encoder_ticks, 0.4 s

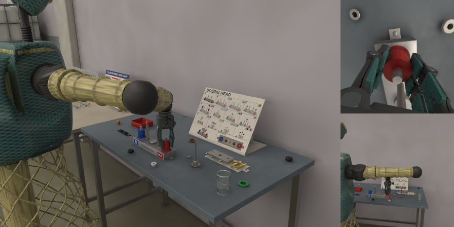R joints 110 84 53 130 -100 -75 163, 499 -426 74, 0 0 -100, -89 45 0, 38. Torso joints 728. Base. Camera -377 -1515 668, 61 73 -30, 76 -65 -4
3296,3007,2650,3526,914,1189,3900,38,728,0,0,2048

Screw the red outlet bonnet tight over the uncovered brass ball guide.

3297,3005,2651,3522,922,1187,3896,49,728,0,0,2048
